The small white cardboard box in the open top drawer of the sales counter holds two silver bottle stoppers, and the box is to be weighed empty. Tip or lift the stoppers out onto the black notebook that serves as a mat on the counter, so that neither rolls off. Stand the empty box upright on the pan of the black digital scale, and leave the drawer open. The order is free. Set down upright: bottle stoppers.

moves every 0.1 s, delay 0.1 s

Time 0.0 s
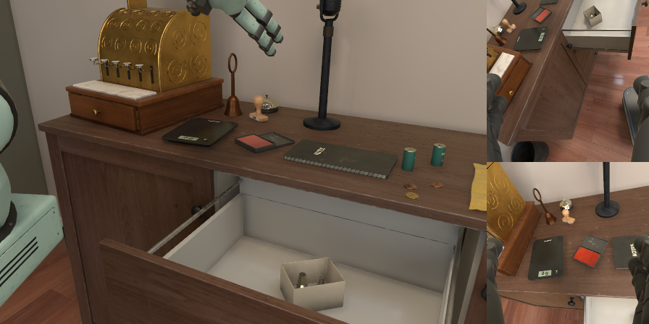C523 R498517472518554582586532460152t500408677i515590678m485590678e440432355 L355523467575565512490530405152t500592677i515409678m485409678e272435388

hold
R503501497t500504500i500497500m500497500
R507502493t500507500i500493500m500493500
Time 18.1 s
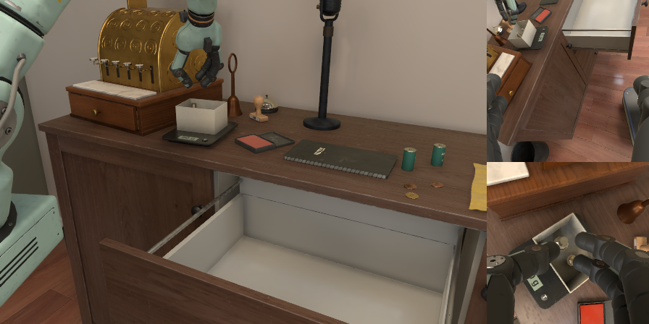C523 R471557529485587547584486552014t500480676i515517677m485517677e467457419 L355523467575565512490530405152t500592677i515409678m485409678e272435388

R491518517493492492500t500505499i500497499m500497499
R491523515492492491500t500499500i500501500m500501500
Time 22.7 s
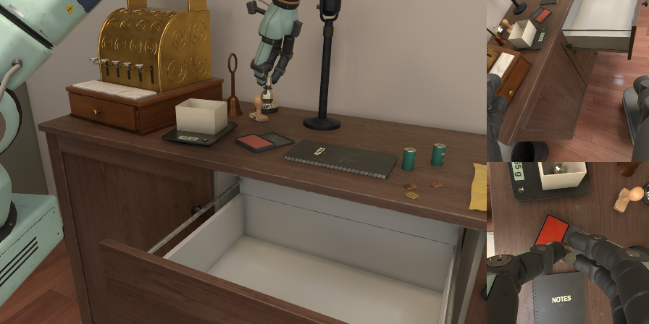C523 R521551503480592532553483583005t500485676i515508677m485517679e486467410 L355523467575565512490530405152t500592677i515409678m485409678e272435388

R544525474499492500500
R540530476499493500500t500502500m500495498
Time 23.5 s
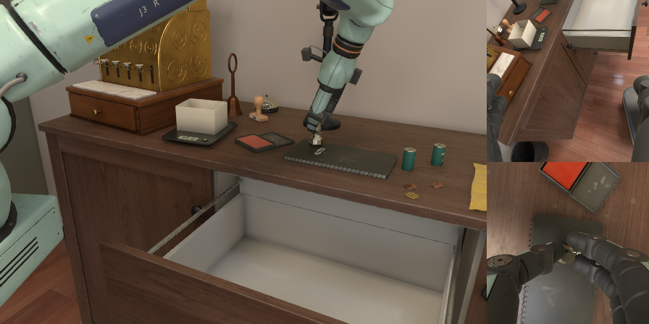C523 R545574489476593529542483589005t500485677i515508677m485516678e499485411 L355523467575565512490530405152t500592677i515409678m485409678e272435388

R500502500
hold
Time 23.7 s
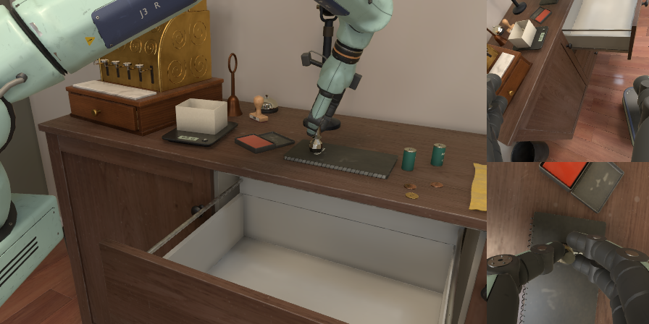C523 R545575489476593529543483589005t500485677i515507677m485516678e499485411 L355523467575565512490530405152t500592677i515409678m485409678e272435388

hold
hold
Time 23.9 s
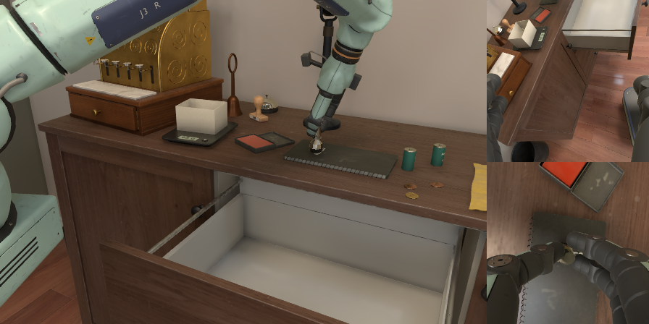C523 R545575489476593529543483589005t500485677i515507677m485516678e499485411 L355523467575565512490530405152t500592677i515409678m485409678e272435388

R500500500
R500502500
R500504500
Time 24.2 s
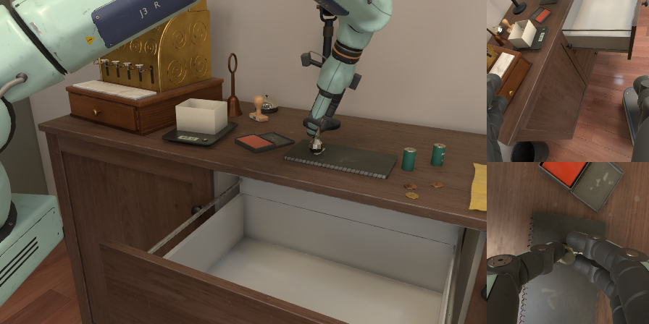C523 R545575489476593529543483589005t500485677i515507677m485516678e499485411 L355523467575565512490530405152t500592677i515409678m485409678e272435388

R500505500
R500504500
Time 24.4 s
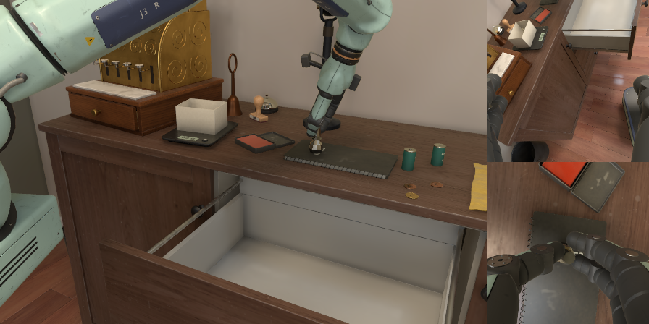C523 R545576489476593529543483589005t500485677i515507677m485516678e499485411 L355523467575565512490530405152t500592677i515409678m485409678e272435388

R500500500
hold
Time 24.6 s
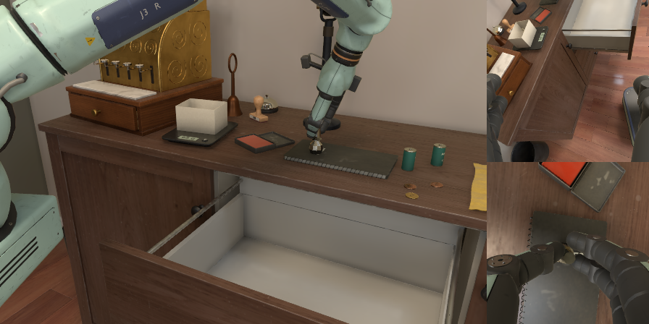C523 R545576489476593529543483589004t500485677i515507677m485516678e499486411 L355523467575565512490530405152t500592677i515409678m485409678e272435388

R500500500
hold
hold
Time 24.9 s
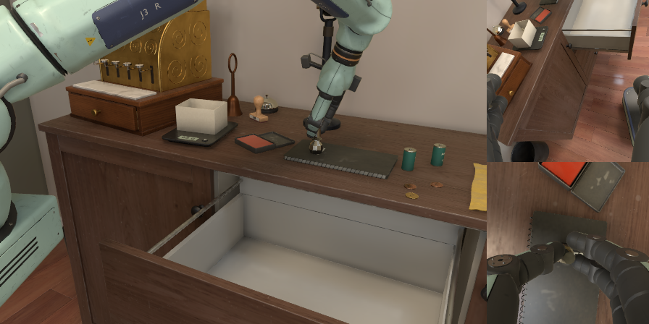C523 R545576489476593529543483589004t500485677i515507677m485516678e499485411 L355523467575565512490530405152t500592677i515409678m485409678e272435388

hold
Rt500503499m500496499
R500499500t500501500m500499500
R500498500t500499500m500501500
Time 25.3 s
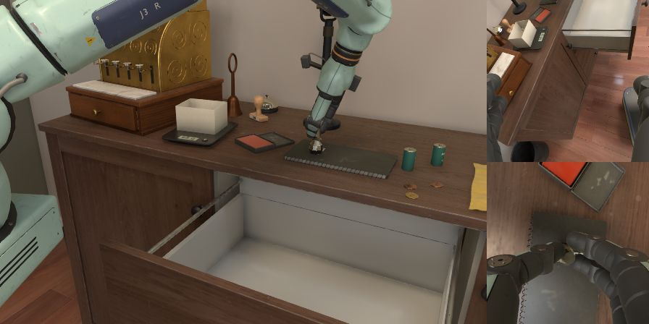C523 R545576489476593529543483589005t500485677i515507677m485516678e499485411 L355523467575565512490530405152t500592677i515409678m485409678e272435388

R500497500i500501500
R500494500t500499500i500502500
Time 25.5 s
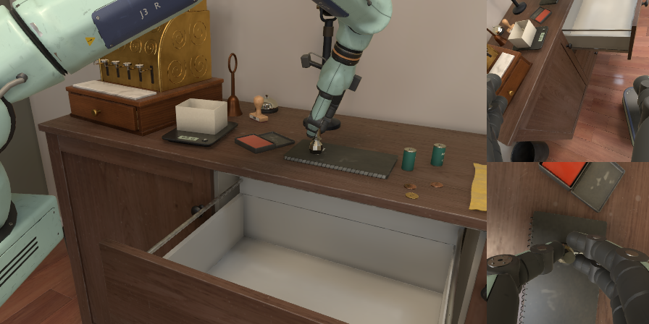C523 R545576489476593529543483589006t500484678i515507677m485518679e499485411 L355523467575565512490530405152t500592677i515409678m485409678e272435388

R500489500t500499500m500501500
R499480501t500497500i500504500m500503500
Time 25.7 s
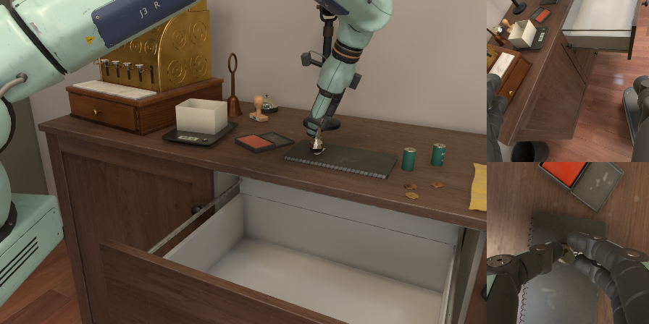C523 R545573489476593529543483589008t500483678i515509677m485518679e499484411 L355523467575565512490530405152t500592677i515409678m485409678e272435388

R496473502499499500500t500495499i500508500m500505499
R486468508497494498500t500496499i500509500m500503499
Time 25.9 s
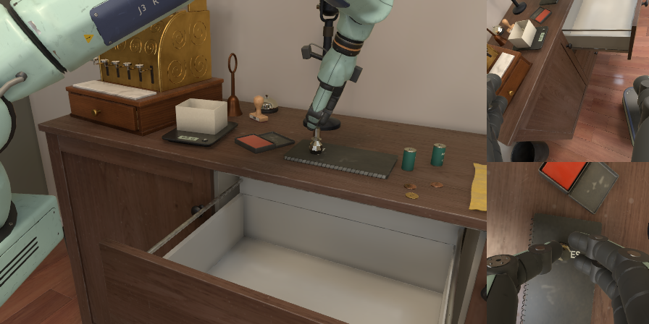C523 R544568489476593529542483589012t500481677i515512677m485520678e498482411 L355523467575565512490530405152t500592677i515409678m485409678e272435388

R477468513495489496500t500498500i500507501m500501500
R470471518494485495500m500498500
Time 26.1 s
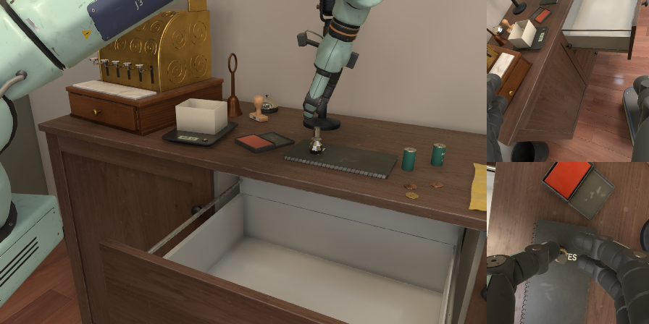C523 R540561492477594524535485592018t500479677i515517677m485521678e494479413 L355523467575565512490530405152t500592677i515409678m485409678e272435388

R468477518493484494500t500501500
R467482519493484493500
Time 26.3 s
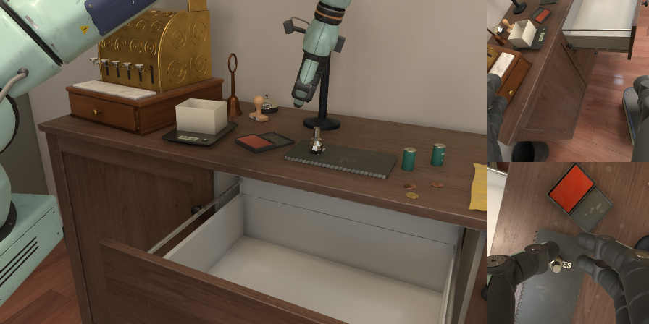C523 R533556496479596517523488597018t500479677i515518678m485520678e490477417 L355523467575565512490530405152t500592677i515409678m485409678e272435388

R465484520493483492500i500501500
R464486520493483492500
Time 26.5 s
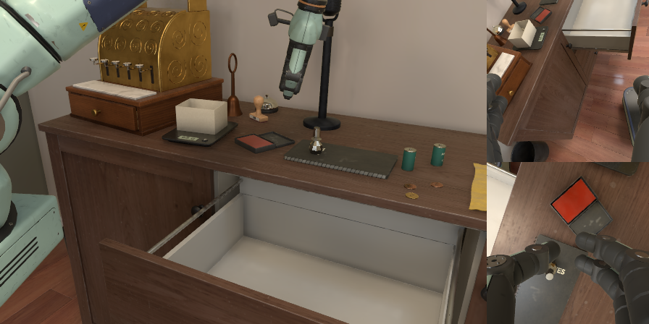C523 R526553500483598510511492599017t500479677i515518678m485520678e486475422 L355523467575565512490530405152t500592677i515409678m485409678e272435388

R464489520494483492500
R464491520495483491500
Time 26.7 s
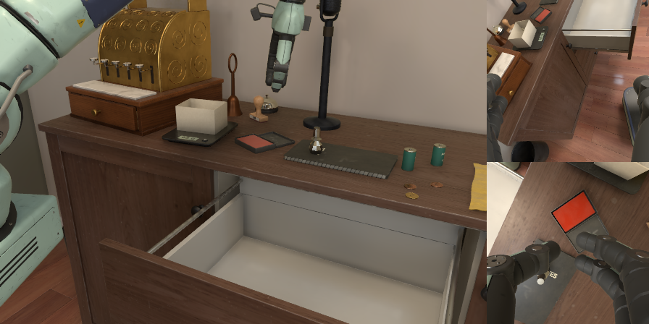C523 R519550504488599504498496600017t500479677i515519678m485519678e481474426 L355523467575565512490530405152t500592677i515409678m485409678e272435388

R463492520495484491500
R463493521496484491500
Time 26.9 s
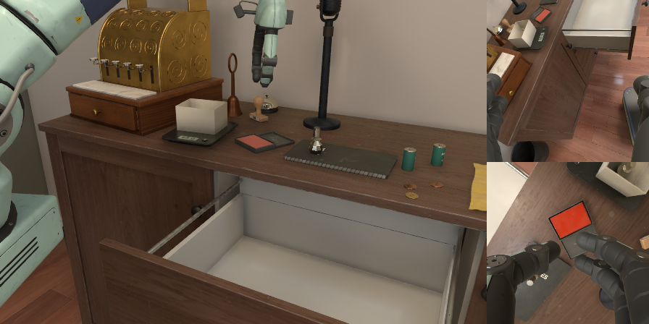C523 R511548508494600499486500599017t500479677i515519678m485519678e475472429 L355523467575565512490530405152t500592677i515409678m485409678e272435388

R462495521497483491500
R462497520497483491500
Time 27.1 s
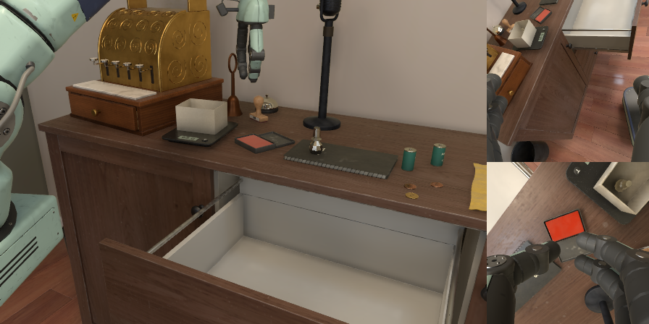C523 R504547512501600497474504597017t500479677i515519678m485519678e470470433 L355523467575565512490530405152t500592677i515409678m485409678e272435388

R462498520498484490500
R462500521499484490500
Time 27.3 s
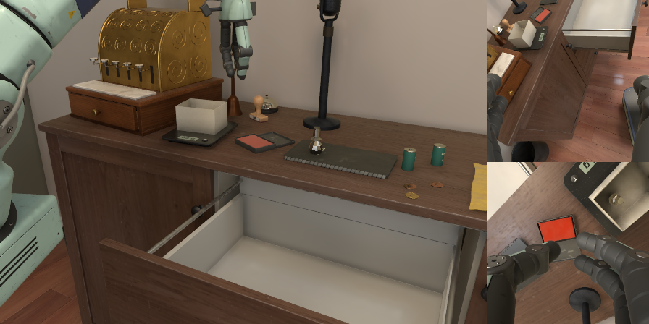C523 R496547516509600495463508593017t500479677i515519678m485519678e464469435 L355523467575565512490530405152t500592677i515409678m485409678e272435388

R463502521499483490500
R463506520500483491500
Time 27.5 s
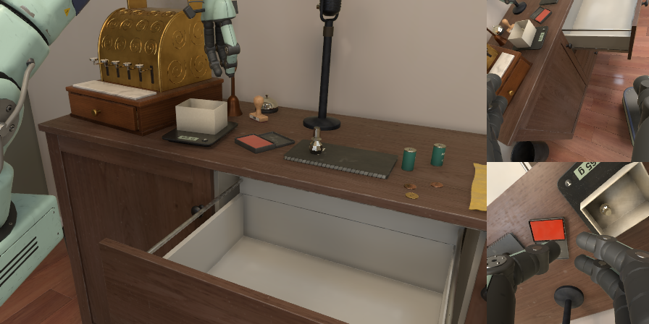C523 R490547520515599496455510589017t500479677i515519678m485519678e462468436 L355523467575565512490530405152t500592677i515409678m485409678e272435388

R463510520500485491500
R468517518501489494500
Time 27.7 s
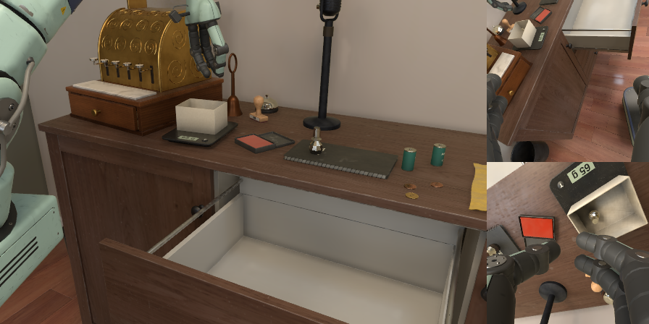C523 R483549524521598498446514583017t500479677i515519678m485519678e457467438 L355523467575565512490530405152t500592677i515409678m485409678e272435388

R475524516501494496500
R486523509
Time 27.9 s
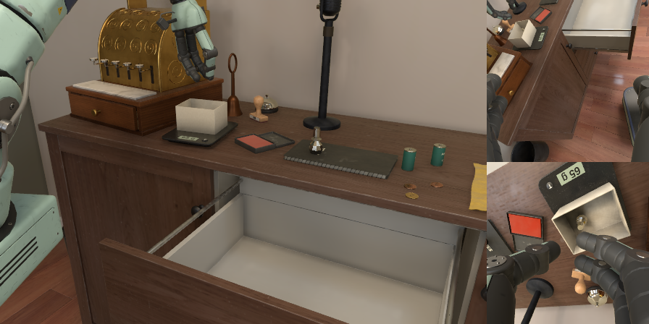C523 R476553528526597500441516579017t500479677i515519678m485519678e453467441 L355523467575565512490530405152t500592677i515409678m485409678e272435388

R495517504500499500500
R500508501
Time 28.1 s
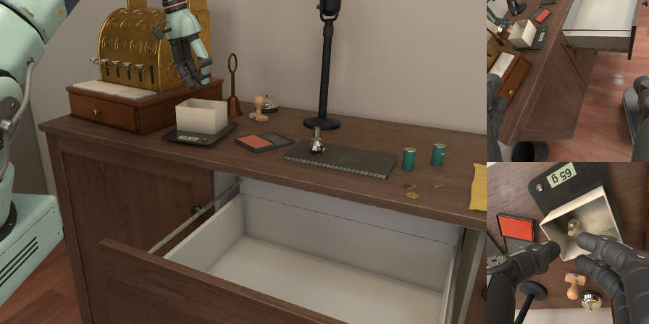C523 R474557530527596500440517578017t500479677i515519678m485519678e451469443 L355523468575565512490530405152t500592677i515409678m485409678e272435388

R500503500
hold
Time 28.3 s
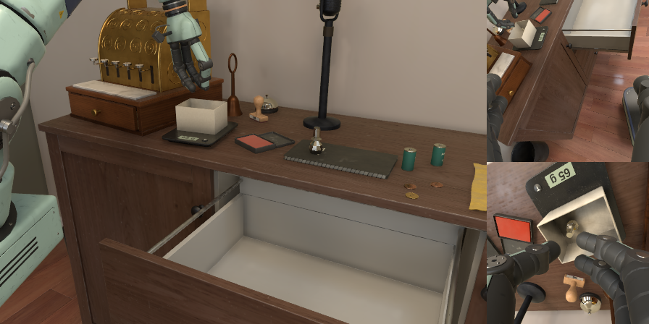C523 R474559530527596500440517578017t500479677i515519678m485519678e451470444 L355523467575565512490530405152t500592677i515409678m485409678e272435388

hold
hold
R503505499t500504500i500497500m500497500
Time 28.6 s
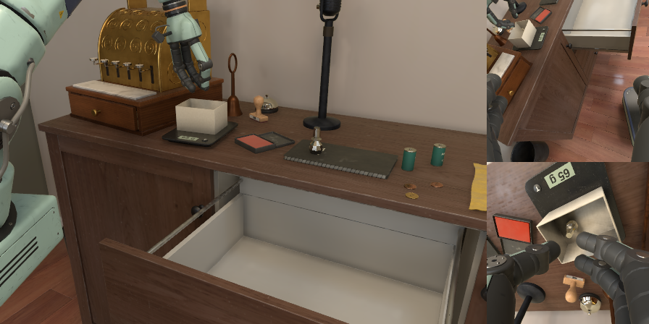C523 R474559530526596500440516578017t500479677i515519678m485519678e451470444 L355523467575565512490530405152t500592677i515409678m485409678e272435388

R505512499t500502499i500499500m500499500e507505501
R508521500t500504498i500497499m500497499
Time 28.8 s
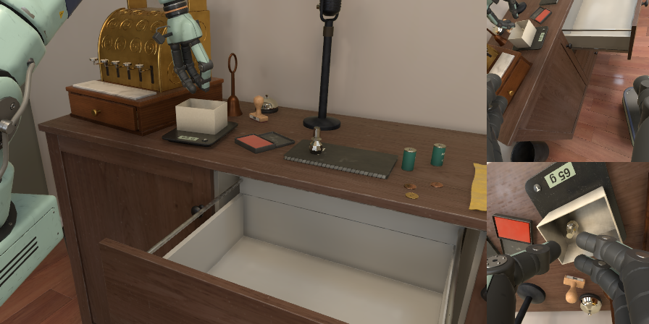C523 R475561530526596500440516578013t500482677i515518678m485518678e452471444 L355523467575565512490530405152t500592677i515409678m485409678e272435388

R508526500t500501500i500498500m500498500
R506527500t500501500i500499500m500499500
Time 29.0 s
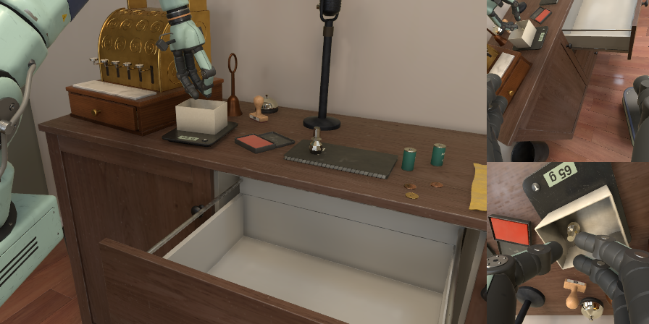C523 R477567530526596500440516578011t500483676i515517678m485517677e454473445 L355523467575565512490530405152t500592677i515409678m485409678e272435388

R503524499t500503500i500498500m500499500
R500520499t500500501i500499500
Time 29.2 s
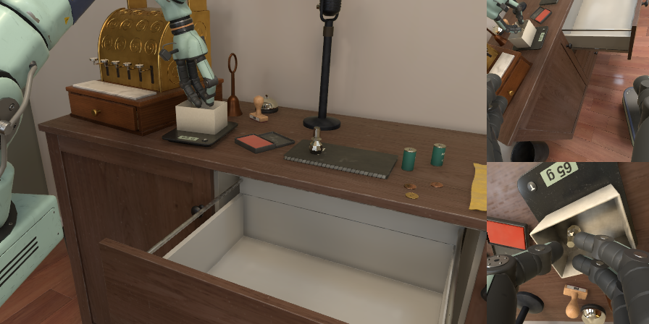C523 R477572530526596500440516578010t500484676i515516678m485517678e455475446 L355523467575565512490530405152t500592677i515409678m485409678e272435388

R500515500t500501500
R500511500t500499500m500499500
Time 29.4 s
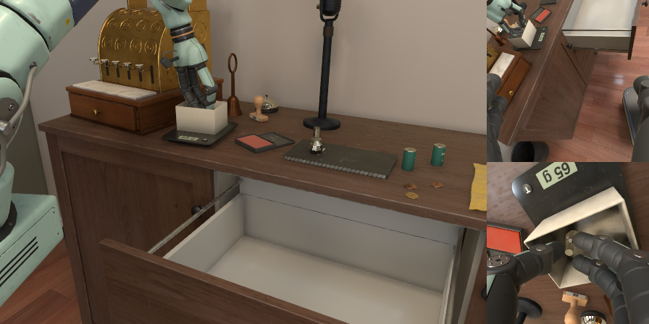C523 R477575530526596500440516578009t500484677i515515678m485516678e455476447 L355523467575565512490530405152t500592677i515409678m485409678e272435388

R500509500t500499500
R500506500
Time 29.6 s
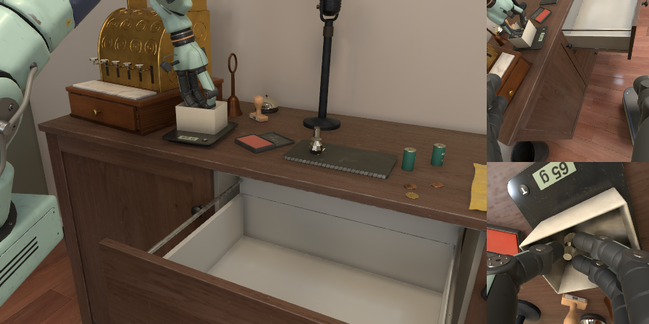C523 R477577530526596500440516578009t500484676i515515678m485516678e455477447 L355523467575565512490530405152t500592677i515409678m485409678e272435388

hold
hold
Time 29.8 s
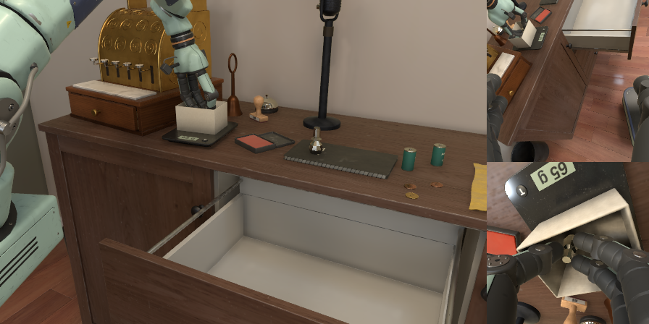C523 R477578530526596500440516578010t500483676i515515678m485516678e455478447 L355523467575565512490530405152t500592677i515409678m485409678e272435388

hold
Rt500503500i500497500m500498500
Rt500505500i500496500m500496500
Ri500496500
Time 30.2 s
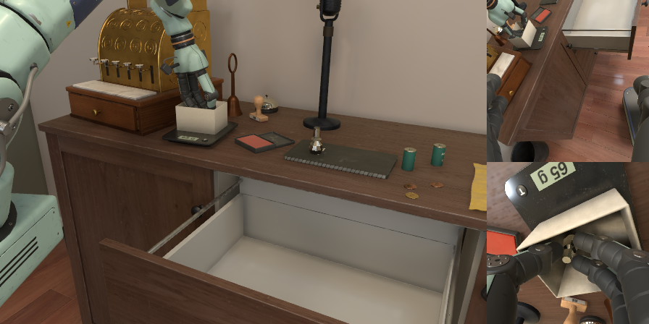C523 R477578530526596500440516578009t500484676i515515678m485515678e455478447 L355523467575565512490530405152t500592677i515409678m485409678e272435388

Rt500499500i500496500m500501500
Rt500499500i500496500
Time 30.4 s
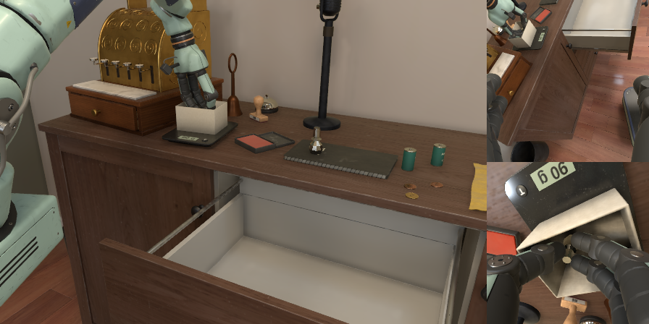C523 R477578530526596500440516578004t500486677i515512678m485514678e455477447 L355523467575565512490530405152t500592677i515409678m485409678e272435388

Ri500496500
Rt500503499i500500499m500498500
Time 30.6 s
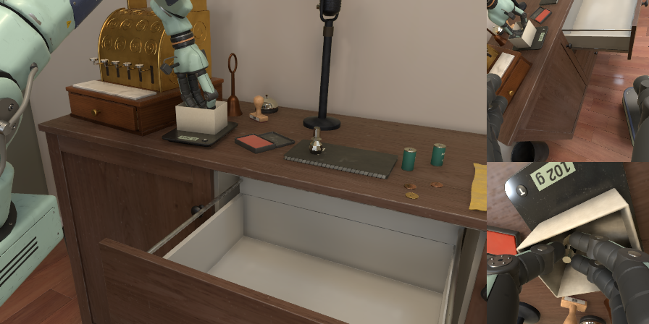C523 R477578530526596500440516578005t500485677i515510678m485515678e455477447 L355523467575565512490530405152t500592677i515409678m485409678e272435388

Rt500505498i500500499m500496499
Ri500500499
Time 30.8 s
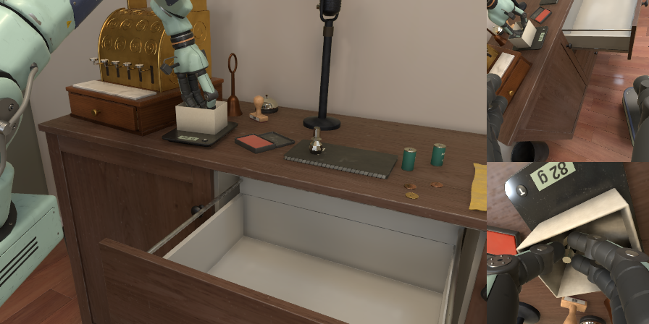C523 R477578530526596500440516578004t500485677i515508678m485515678e455478447 L355523467575565512490530405152t500592677i515409678m485409678e272435388

hold
hold
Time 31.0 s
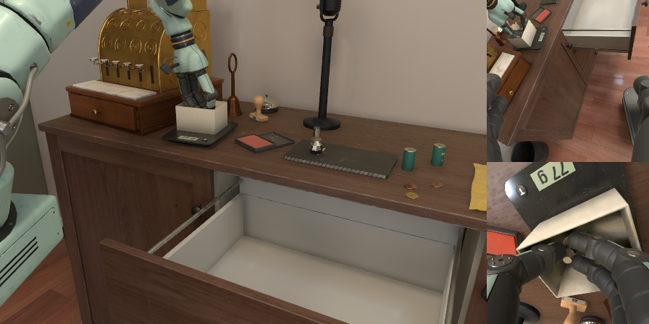C523 R477578530526596500440516578002t500487676i515509677m485515678e455478447 L355523467575565512490530405152t500592677i515409678m485409678e272435388

R500494500
R500487500
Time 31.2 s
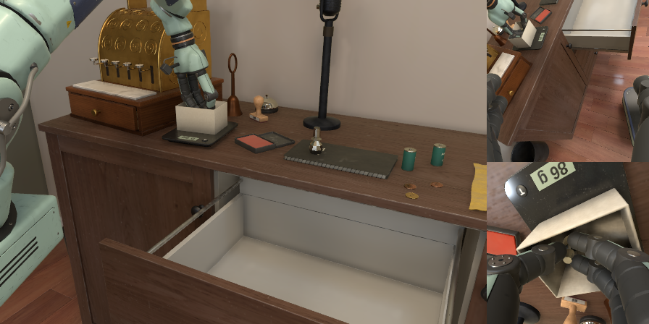C523 R477578530526596500440516578002t500487676i515509677m485515678e455477447 L355523467575565512490530405152t500592677i515409678m485409678e272435388

R500475500
R500467499
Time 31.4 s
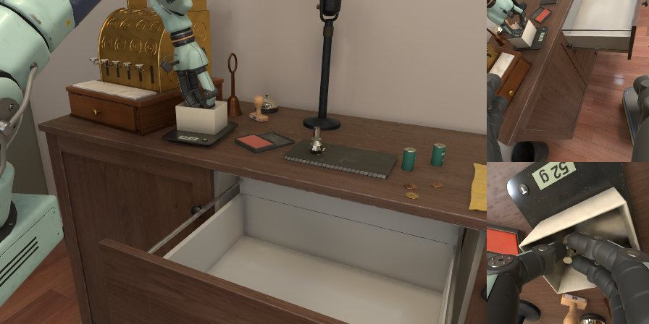C523 R477574530526596500439516578002t500487676i515509677m485515678e455475446 L355523467575565512490530405152t500592677i515409678m485409678e272435388

R501462500
R502465499
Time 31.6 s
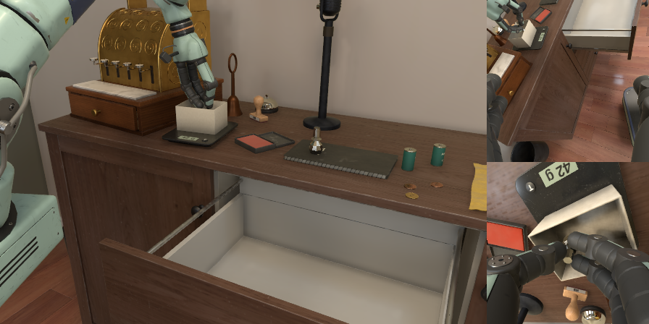C523 R477569530526596500439516578002t500487676i515509677m485515678e454474445 L355523467575565512490530405152t500592677i515409678m485409678e272435388

R510471494
R521478488500499500500
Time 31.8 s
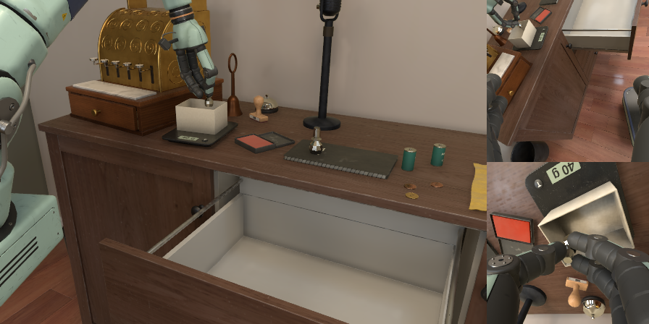C523 R478559529526596501439516578002t500487676i515509677m485515678e454470442 L355523467575565512490530405152t500592677i515409678m485409678e272435388

R534484481500497500500
R542488477500495500500
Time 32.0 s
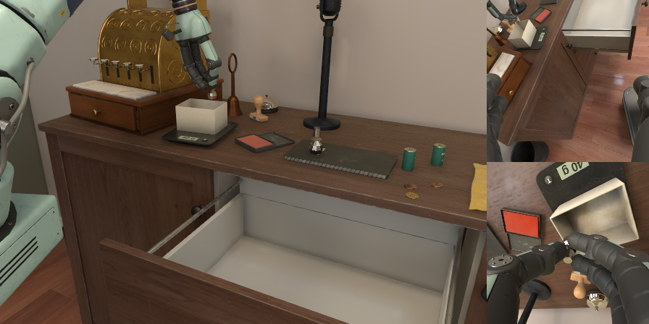C523 R483555526526596501439516577002t500487676i515509677m485515678e457467438 L355523467575565512490530405152t500592677i515409678m485409678e272435388

R546492474499494500500
R548494473499493500500
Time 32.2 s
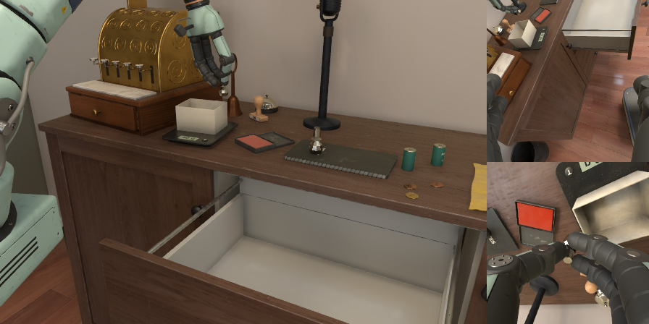C523 R490554522526596502436516575002t500487676i515509677m485515678e459466436 L355523467575565512490530405152t500592677i515409678m485409678e272435388

R549497472500493500500e525493474
R549498472500493500500
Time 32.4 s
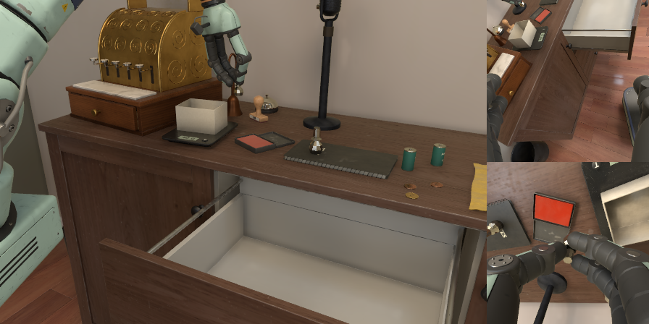C523 R503552515526596503432517571002t500487676i515509677m485515678e466463428 L355523468575565512490530405152t500592677i515409678m485409678e272435388

R549500472500493500500
R547502473500493500500
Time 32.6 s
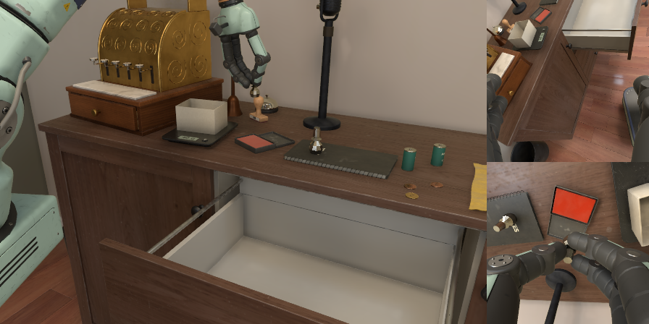C523 R513552509526597504428516568002t500487676i515509677m485515678e471462423 L355523467575565512490530405152t500592677i515409678m485409678e272435388

R548504473500493500500
R548505473500493500500
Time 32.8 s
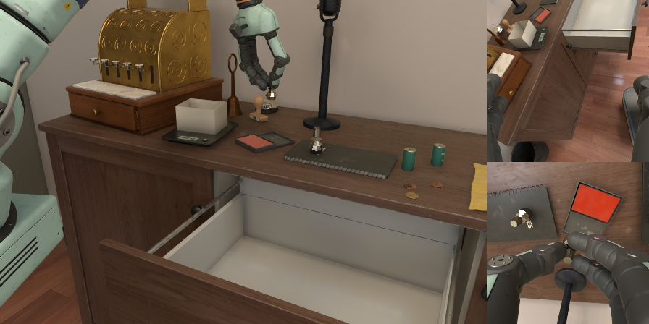C523 R521552505526597505425516565002t500487676i515509677m485515678e473462421 L355523467575565512490530405152t500592677i515409678m485409678e272435388

R549507473500494499500
R548509473500494499500
